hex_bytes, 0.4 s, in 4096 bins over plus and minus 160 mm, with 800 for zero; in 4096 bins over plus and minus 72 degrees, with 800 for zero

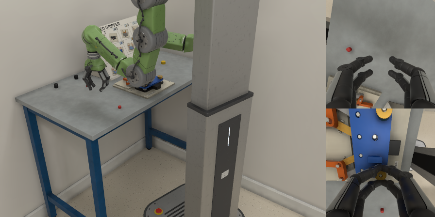R -99 722 1597, 0 100 -1, 82 0 -57, 0, tips 20 -2 145, 18 5 145, -18 3 145, -18 -3 143. L -319 685 1477, 0 100 1, -97 0 25, 36, tips 18 26 146, 18 -26 147, -18 -27 147, -18 27 147. Base. Camera 776, 0 48 88, 100 1 0

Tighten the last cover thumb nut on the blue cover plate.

7F88038007FC80AD5CFFA800800800800800800800800800800800800800800800800800800B5D800800800800800800800800800800800800800800800
